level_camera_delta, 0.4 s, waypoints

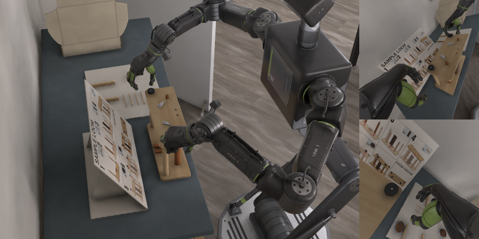R -146 1250 1552, 5 100 -2, -97 5 -25, 44, tips 14 17 124, 24 77 125, 7 76 126, -10 40 66, -21 40 59. L -5 1169 1131, 4 98 22, 92 6 -40, 36, tips 15 -21 124, 24 -73 126, 6 -72 125, -10 -40 66, -21 -39 59. Base. Camera 1410, 0 68 73, 100 0 0

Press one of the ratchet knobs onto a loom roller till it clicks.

R535575520500476504499t500500500i499499500r500500500l500500500 L530510440515473492500t499501500i500500500m500499500r500500500l500500500 B500500500
